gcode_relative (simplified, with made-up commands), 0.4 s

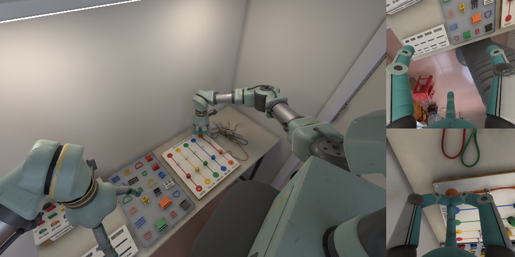R 540 -394 799, 0 0 -100, -64 77 0, 0, tips 0 -9 132, 8 4 132, -6 5 130. L 404 172 1071, 0 0 -100, 0 -100 0, 142, tips 0 82 147, 71 -41 147, -71 -41 147. Base. Camera 159 149 1537, 43 -54 -73, -78 -62 -1

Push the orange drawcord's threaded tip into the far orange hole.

T1 G91 G1 X-0.8 Y-0.2 Z2.8 A0.0 B0.0 C0.0 S9.4
T1 M100 (thumb) 0.0 -8.4 1.1
T1 M100 (index) 7.1 3.9 1.9
T1 M100 (middle) -8.5 4.6 1.4
